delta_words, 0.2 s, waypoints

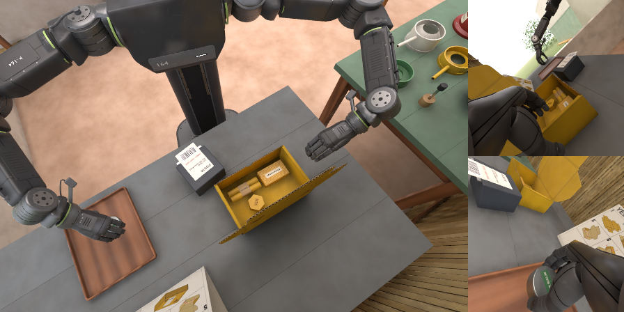R -397 709 84, 0 100 0, 94 0 -33, 46, tips 14 9 104, 18 66 105, 3 69 106, -10 64 102, -23 63 92. L 210 663 293, -23 97 -12, 86 26 43, 52, tips 12 -7 104, 18 -72 105, 3 -72 105, -11 -72 102, -23 -74 92. Base. Camera 800, -5 92 38, 100 6 0

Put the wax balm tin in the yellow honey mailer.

R right 0 close 14t500519497i499491499m500493499r500497499l500500500 L right 0t500500500i500500500m500500500r500500500 B500500500
